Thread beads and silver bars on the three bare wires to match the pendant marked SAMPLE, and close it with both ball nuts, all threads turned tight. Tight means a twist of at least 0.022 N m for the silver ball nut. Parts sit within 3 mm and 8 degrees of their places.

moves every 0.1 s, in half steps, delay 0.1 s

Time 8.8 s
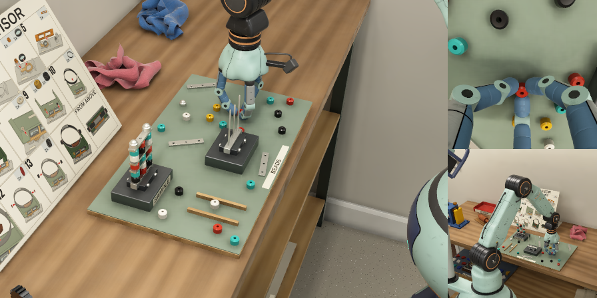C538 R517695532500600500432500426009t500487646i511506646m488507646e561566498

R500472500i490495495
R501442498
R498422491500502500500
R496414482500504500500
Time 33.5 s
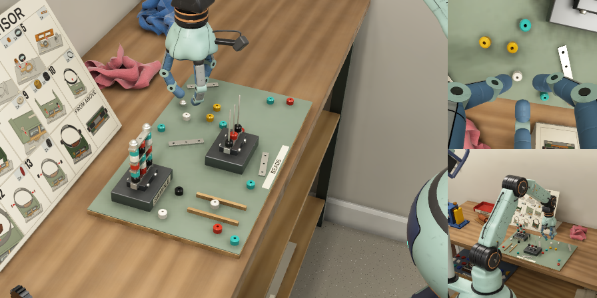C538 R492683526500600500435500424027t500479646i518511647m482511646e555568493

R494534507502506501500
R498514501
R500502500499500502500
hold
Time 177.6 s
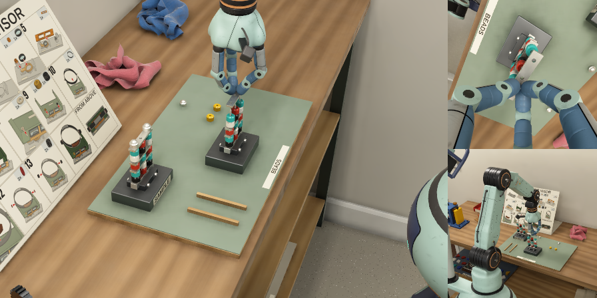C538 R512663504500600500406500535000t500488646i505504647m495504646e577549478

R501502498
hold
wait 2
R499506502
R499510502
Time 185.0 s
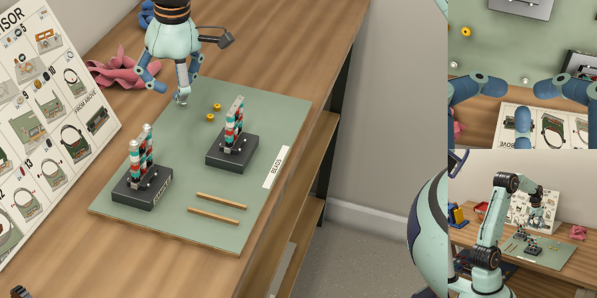C538 R484670505500600500444500417028t500476633i518511633m482511633e556564483

R471530500500460500500t500505499i496498498m504498498
R473530501500464500500t500500499i500499500m500499500
R475530501499466502500t500501500i501500500m499500500
R477532500499468502500i502501501m498501501
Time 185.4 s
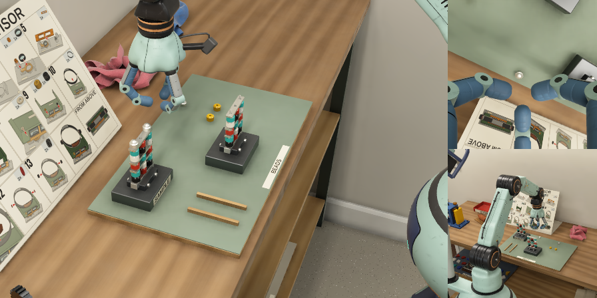C538 R477677506500600500470500405024t500479632i517509632m483509632e549571484

R481532501500474500500
R483530502500478500500
R487530501500482500500
R492528500499488502500
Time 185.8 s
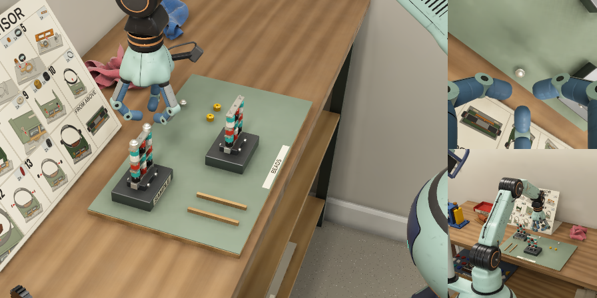C538 R474684506501600500488500401025t500480632i518510633m482510633e545576485

R496526501499492502500
R498524499500496500500
R500522500
R500520500
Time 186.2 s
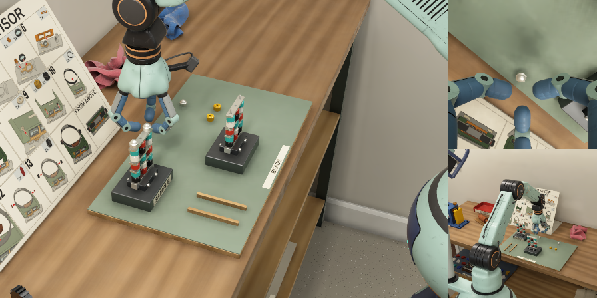C538 R473689506500600500492500400025t500480632i518510633m482510633e543579485

R500518500
R500514500
R500510500
R500508500
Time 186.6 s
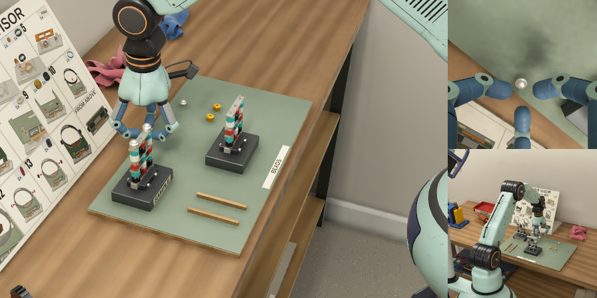C538 R473692506500600500491500400025t500480632i518510633m482510633e542581485

hold
hold
R500500500
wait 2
R501514502500486500500
R503528505500474500500
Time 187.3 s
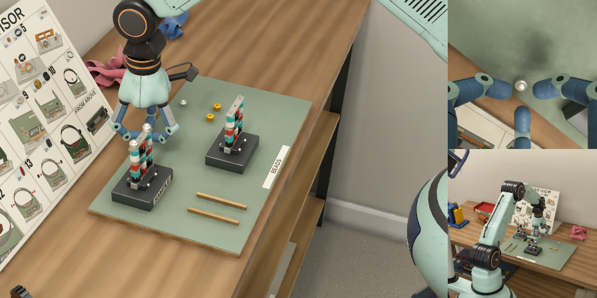C538 R473693506500600500491500400025t500480632i518510633m482510633e541581486

R501530502500480500500
R502524501
R500512500
hold
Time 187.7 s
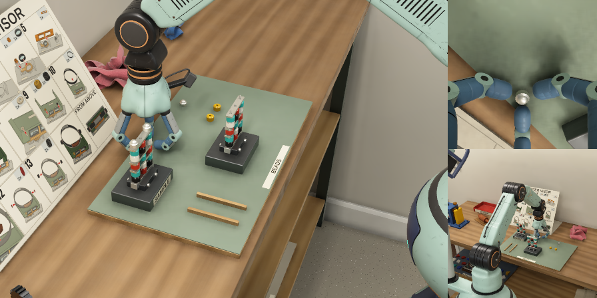C538 R473699506500600500505500400025t500480632i518510633m482510633e540584486

hold
Rt500505500i496498500m504498500
hold
Rt500505500i496498500m504497500
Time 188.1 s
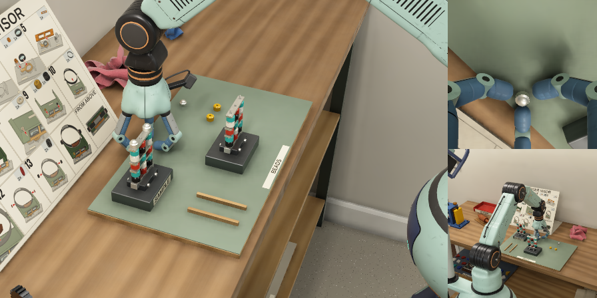C538 R473699506500600500505500400021t500482632i516510633m484510632e540584486

Rt500504500i496497500m504497500
Ri496497500m504498500
Rt500504500i496497500m504498500
Rt500504500i498499500m502499500
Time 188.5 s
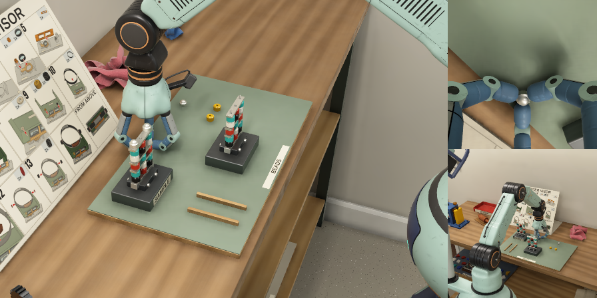C538 R473699506500600500505500400011t500487633i512507633m488507633e540584486

Rt500500499i498499498m502499498
Rt500501497i495497496m505497496
Rt500503496i492496494m507496494
R500486500i493496496m506496496
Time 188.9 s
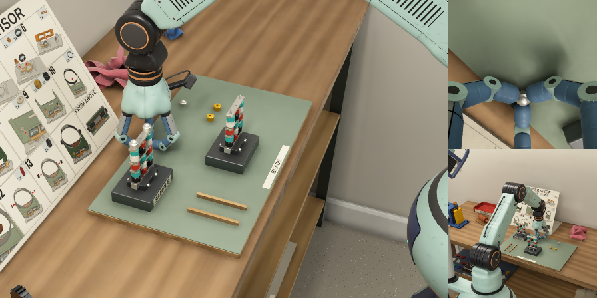C538 R473699506500600500504500400009t500487631i511506632m489506632e540584486

R500456500t500504498i494497496
R513434499500496500500m506497497
R535422499500488500500
R560422500500474500500
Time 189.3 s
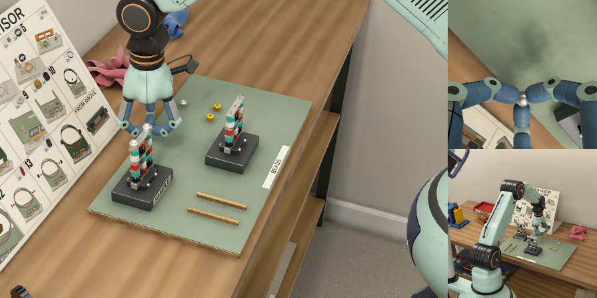C538 R477686506500600500509500400009t500488631i511506632m489506632e546575485

R579428501498456499500
R587438501498444499500
R591444500501442498500
R594452498501442498500
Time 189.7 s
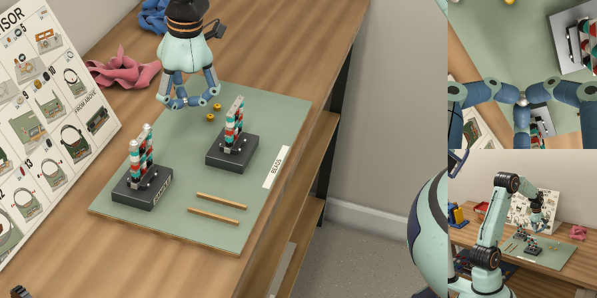C538 R495672506499600500545501410009t500488631i511506632m489506632e562559482

R596458499499442498500
R582474502499456498500
R562494500499472498500
R535508499501486498500
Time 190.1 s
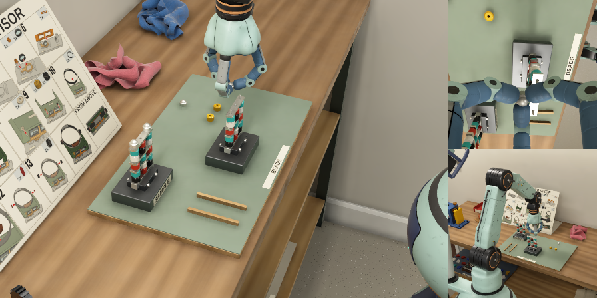C538 R513667506500600500572500430009t500488631i511506632m489506632e576550480

R513508499
hold
hold
R499506504
R497510503
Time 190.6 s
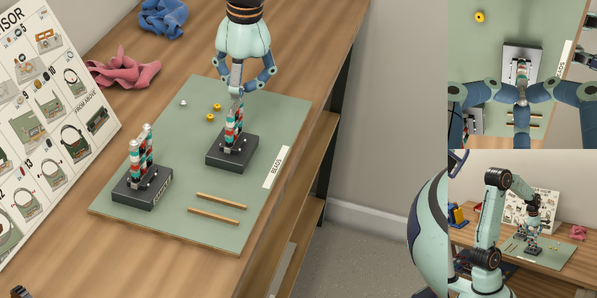C538 R515668506500600501573500432009t500488631i511506632m489506632e576550479

hold
R499502502
R500502500
R500504500
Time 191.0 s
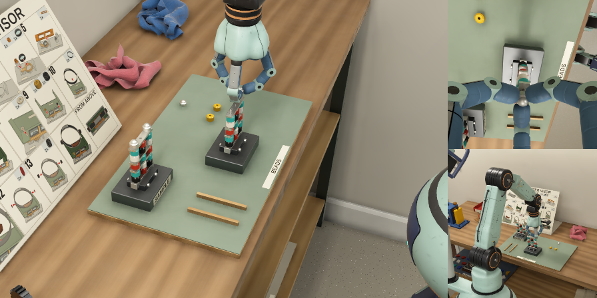C538 R514669507500600500573500432009t500488631i511506632m489506632e575551480

R500506500t500503499m507498496
R500508500
R500506500
hold
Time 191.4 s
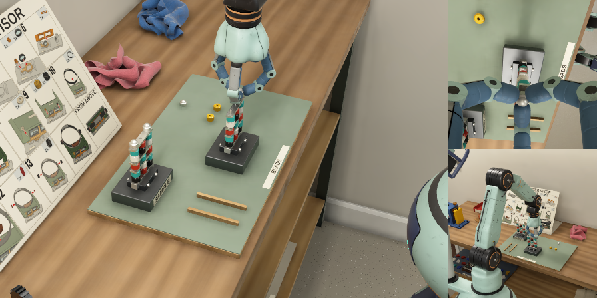C538 R514670507500600501573500432008t500488632i511506631m489506631e575551480

hold
R500494500
R502486501
R500488500
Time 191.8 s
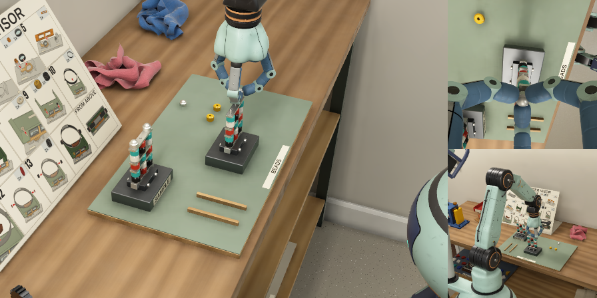C538 R514669507500600500573500432009t500488632i511506631m490506631e576551480

hold
hold
hold
R500504500
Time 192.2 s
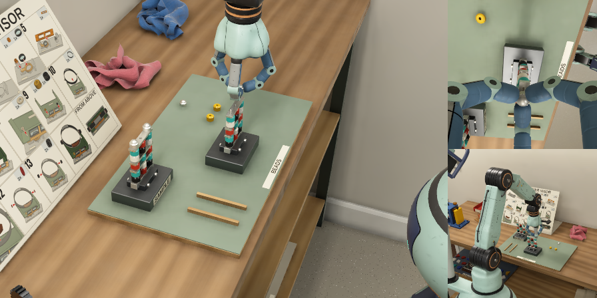C538 R514668507500600501573500432009t500488632i511506632m490506631e576550480

R500508500
R500508500
R500506500
R500506500t500504498i494497497m505497497
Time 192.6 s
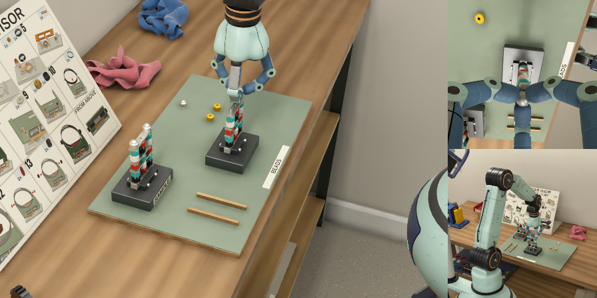C538 R514669507500600500573500432009t500488632i511506632m490506631e575551480

R500508500
hold
hold
hold
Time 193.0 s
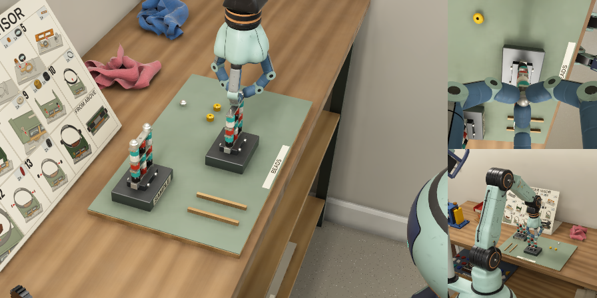C538 R514671507500600500573500432009t500488632i511506632m489506632e574551480

R500502500
R500506500
hold
hold
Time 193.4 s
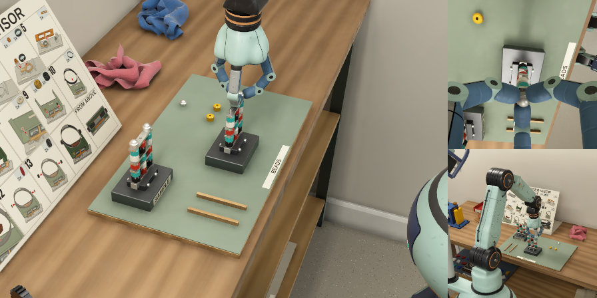C538 R514671507500600501573500432008t500488632i511506632m489506632e574551480

R499500502t500502498i495498497m505497497
R499498502498498499500t500501499i498499499m502499499
R500496500498484499500t500499500i501500500m499500500
R501494498500472500500t500498500i502501500m498501500
R501494498500480500500t500498500
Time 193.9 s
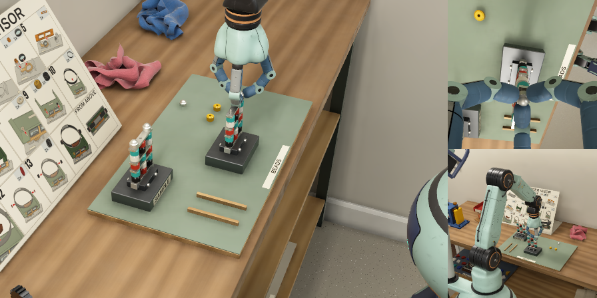C538 R514671507500600500578500438011t500487632i512507632m488507632e574551480

hold
hold
Rt500499500
R500502500500502500500t500504501i496498501m504498501
R500500500500514500500
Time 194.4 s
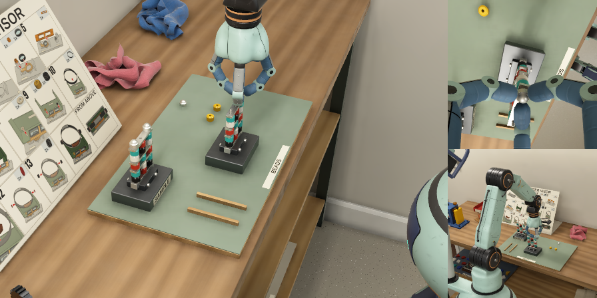C538 R514670506500600500582500442014t500485632i513507632m487507632e575551480

R500500500500534500500t500504500i496498500m504498500
R502500501502570501500t500501499i498499498m502499498
R502502501502600501500t500502497i495497495m505498495
R500502500500612500500t500503497
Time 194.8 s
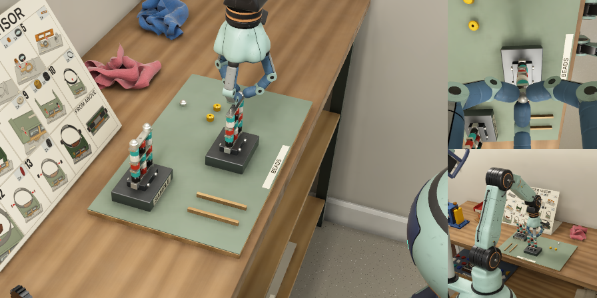C538 R514670507500600500544500410009t500487633i511506633m489506633e575551480

R500500500500616500500i496498497m504498497
R500500500502616499500
R500500500502616499500
R500500500500616500500
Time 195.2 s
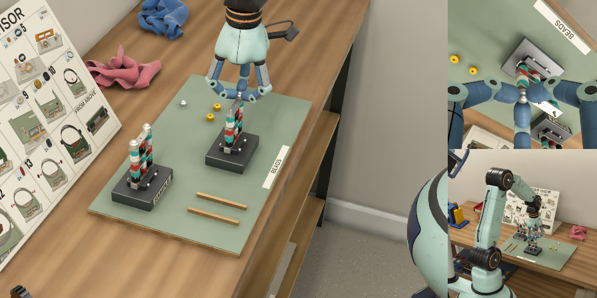C538 R514670507500600501470501405009t500488632i511506632m489506632e575551480

R500500500500618500500
R500500500500616500500
R500500500502614501500
R500500500502616501500
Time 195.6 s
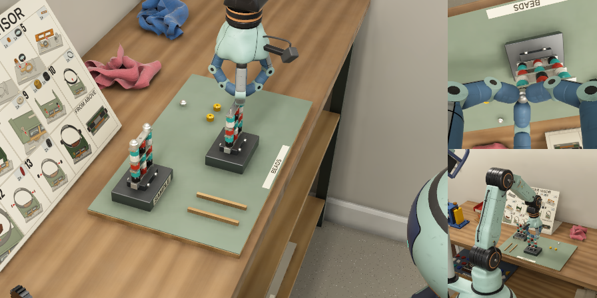C538 R515670507500600500404500473009t500488632i511506632m489506632e575551480

R498500499500618500500
R498500499500616500500
R500500500501616498500
R500500500502614499500
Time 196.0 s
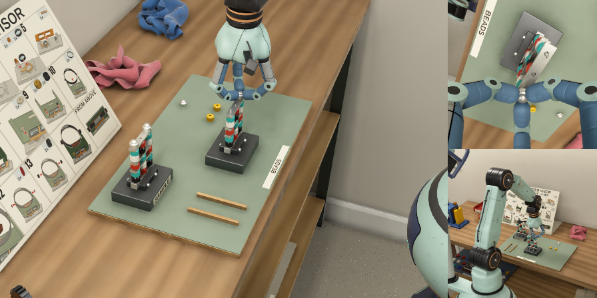C538 R515670507500600500419500558009t500488632i511506632m489506632e575551480

R498502499502614501500
R498502499502616501500
R500502500500616500500
R499502502500618500500
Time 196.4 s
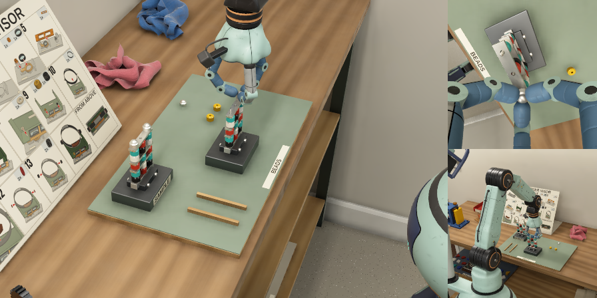C538 R515670506500600500481500598008t500488632i511506632m489506632e575551480

R499500502502616501500
R500500500502614501500
R500502500500616500500
R499502502500618500500
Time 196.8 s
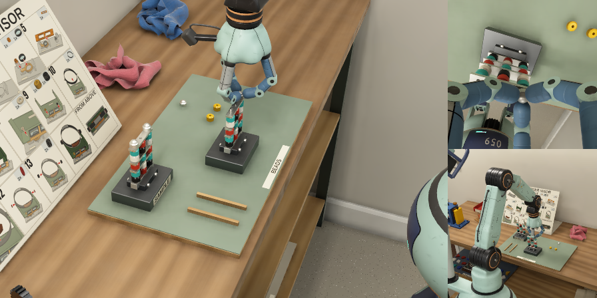C538 R514670506500600500572500569008t500488632i511506632m489506632e575551480

R499502502502614499500
R500502500502616499500
R500502500500610500500
R500500500500568500500
